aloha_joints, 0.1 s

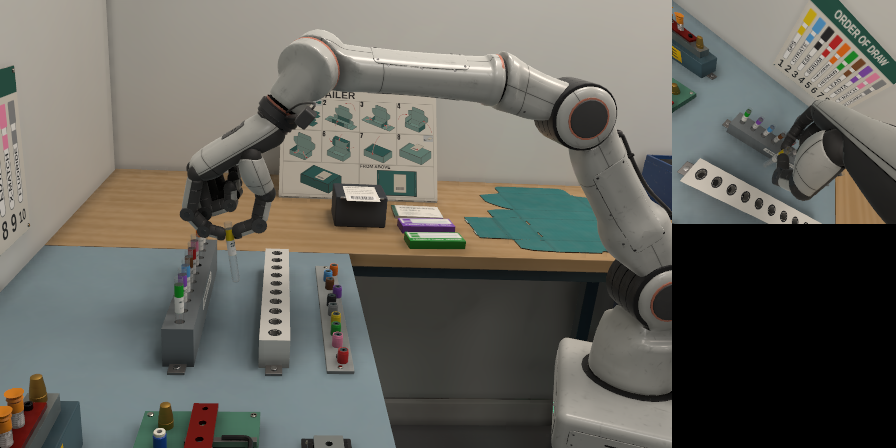R joints -26 28 60 -21 69 -15, 709 329 147, -5 -3 -100, 92 39 -6, 0, tips 25 51 154, 26 80 157, 9 62 91, -14 58 81, -31 59 74. Torso joints 337. Camera 268 1183 514, 29 -90 -33, -95 -32 6
[-0.450, 0.481, 1.053, -0.369, 1.200, -0.269, 0.00, 0.025, 0.051, 0.154, 0.026, 0.080, 0.157, 0.009, 0.062, 0.091, -0.014, 0.058, 0.081, -0.031, 0.059, 0.074, 0.337]

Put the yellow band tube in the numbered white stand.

[-0.525, 0.485, 1.049, -0.429, 1.261, -0.206, 0.00, 0.025, 0.057, 0.151, 0.027, 0.073, 0.153, 0.009, 0.064, 0.090, -0.015, 0.060, 0.080, -0.030, 0.059, 0.073, 0.337]
